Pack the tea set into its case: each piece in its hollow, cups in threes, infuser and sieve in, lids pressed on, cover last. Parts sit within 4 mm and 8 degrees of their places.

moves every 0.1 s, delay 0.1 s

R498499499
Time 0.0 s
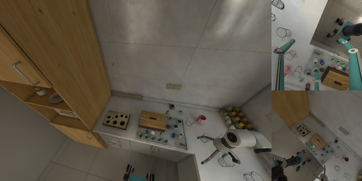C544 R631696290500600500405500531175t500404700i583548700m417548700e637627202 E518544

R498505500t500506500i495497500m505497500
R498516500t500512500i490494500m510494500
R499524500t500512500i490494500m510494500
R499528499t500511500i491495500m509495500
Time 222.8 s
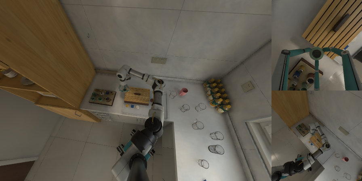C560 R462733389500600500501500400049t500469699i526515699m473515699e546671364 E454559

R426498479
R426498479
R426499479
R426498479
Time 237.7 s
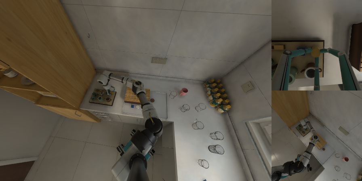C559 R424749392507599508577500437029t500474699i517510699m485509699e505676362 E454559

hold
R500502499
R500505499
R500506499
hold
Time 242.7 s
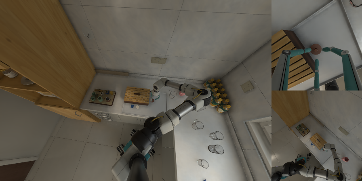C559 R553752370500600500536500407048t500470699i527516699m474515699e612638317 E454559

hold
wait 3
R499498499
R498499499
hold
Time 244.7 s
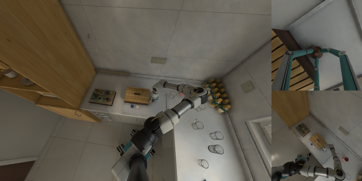C559 R553762371500600500536500407024t500481698i516509698m484509698e609640321 E454559

Rt500499501i501501501m499501501
Rt500502501i499499501m501499501
Rt500505500m503498500
hold
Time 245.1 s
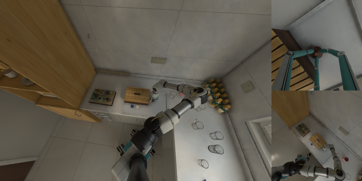C559 R553762371500600500536500407020t500483699i514508699m486508699e609640321 E454559

Rt500505500i497498500m503498500
Rt500505500i497498501m503498501
Rt500505500i497498501m503498501
Rt500499500i496498500m499501500
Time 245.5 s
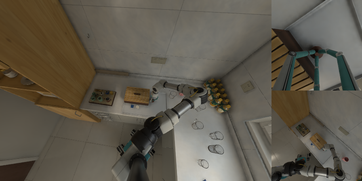C559 R553762371500600500536500407013t500488700i511506700m488507700e609640321 E454559

R499497499i499500500
R499489499t500506498i494497497m507496497
R499478499t500511497i489494496m513493496
R498460499t500508498i491495497m511494497
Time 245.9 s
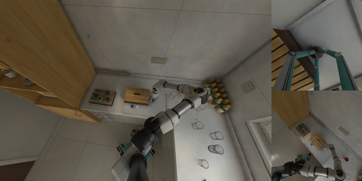C559 R553759371500600500536500407010t500489699i509505699m488508699e610639320 E454559

R494446498t500508497i490495496m511492496e508491482
R483438498m511492496e505493488
R470438498e500499499
R453448499i490495496m512492495e492508517
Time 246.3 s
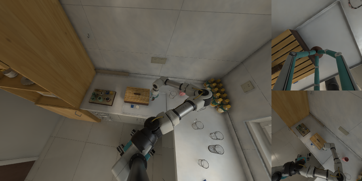C559 R548742371500600501535501407010t500490699i508505699m488507700e612636316 E454559

R440461499t500507498e484518533
R430477499
R425489499
R423496498
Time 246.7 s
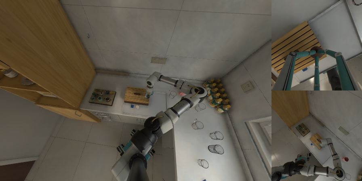C559 R529733371500600500536500407010t500489699i508505699m488507700e605643328 E454559

R422500498
R422501498
R422502498
R422501498
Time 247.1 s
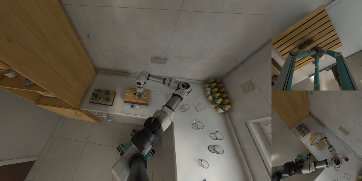C559 R505734371500600500536500407010t500489699i508505699m488507700e589656346 E454559

R422501498
R422501498i490496497
R422501498
R422501497
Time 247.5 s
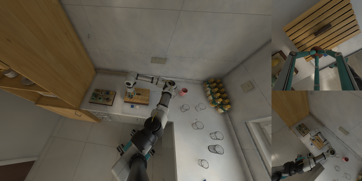C559 R480734371500600500536500407010t500489699i508505699m488507700e568667358 E454559

R423502497e427519521
R423502497
R423502498
R423501498
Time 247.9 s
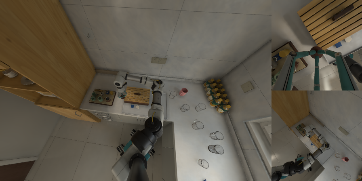C559 R456735370500600500536500407010t500489699i508505700m488507700e544673364 E454559

R423501498
R423502498
R424503498t500509497i488495495m514492494
R428508498t500510497i487494495m516491494
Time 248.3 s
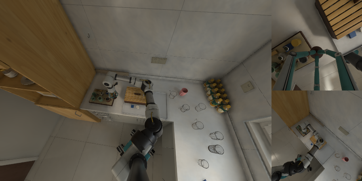C559 R432737370501600499536499407010t500489699i508505700m488507699e520675365 E454559

R437513498t500511496i486494494m516490493
R455519498
R472521498
R487516499
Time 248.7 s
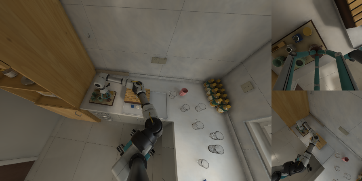C559 R416742370501600500536499407009t500490699i508505699m489507699e504677361 E454559

Rt500506498i490497496m512492495
hold
R500500498
Rt500507498
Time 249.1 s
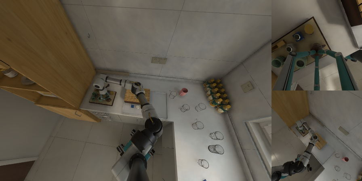C559 R415744371500600500536500407010t500489699i508505699m488507699e503678361 E454559

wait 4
R501498498
hold
hold
hold
